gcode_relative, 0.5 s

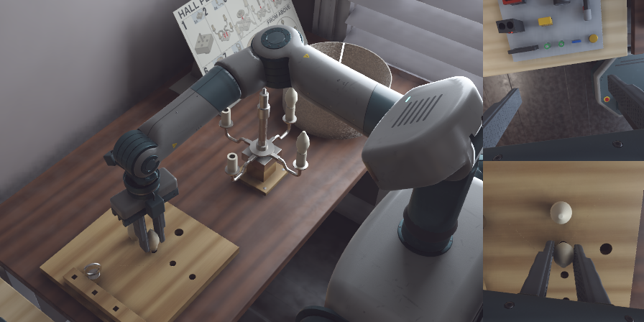R 583 9 55, 0 0 -100, -20 -98 0, 28. L 388 489 358, 0 0 -100, 0 -100 0, 128. Base. Camera -60 542 1127, 42 -56 -71, -79 -61 0

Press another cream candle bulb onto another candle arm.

T1 G91 G1 X15.1 Y-73.4 Z76.1 A0.0 B0.0 C0.0 S0.0
